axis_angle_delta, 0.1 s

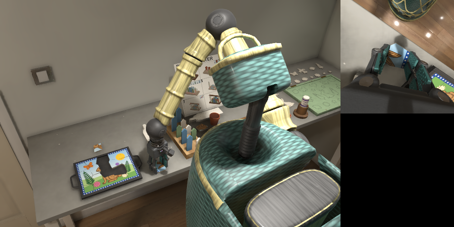R 468 79 21, 0 -1 -100, -20 98 -1, 49. Base. Camera -345 460 1057, 68 -37 -63, -49 -87 -1

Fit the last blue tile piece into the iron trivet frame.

position: 0.2 0.3 1.2; rotation: 0.01 0.01 -1.00 1.5; gripper: 4.0
base: 0.0 0.0 0.0
